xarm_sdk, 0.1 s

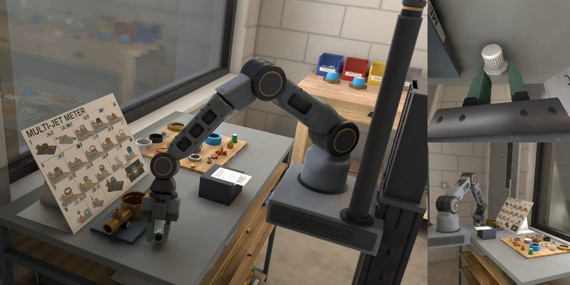R 405 426 30, -13 35 -93, -94 -35 0, 29. Base. Camera -29 1240 694, 33 -86 -38, -92 -39 10
arm.set_servo_cartesian([404.9, 425.5, 30.4, 179.9, 22.0, -69.9])
arm.set_gripper_position(259)
base.move(0.0, 0.0, 0.0)

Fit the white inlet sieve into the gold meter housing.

arm.set_servo_cartesian([413.0, 433.2, 52.3, 180.5, 21.2, -70.6])
arm.set_gripper_position(177)
